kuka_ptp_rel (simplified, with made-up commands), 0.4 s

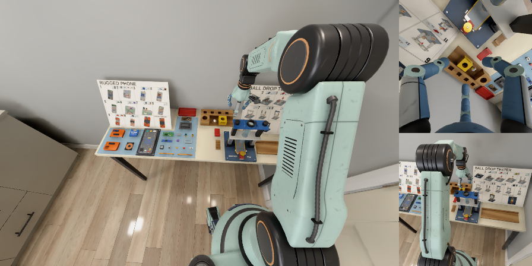R joints 7 31 88 1 54 -102, 537 -62 197, 0 0 -100, -8 100 0, 70, tips 0 -43 147, 38 22 147, -37 22 146. Torso joints 286. Base. Camera 42 202 744, 54 -6 -84, -11 -99 0

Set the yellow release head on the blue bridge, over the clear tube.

PTP_REL {A1 -3.17, A2 13.31, A3 -10.35, A4 -0.65, A5 -3.03, A6 -18.85}
GRIP(70.5)
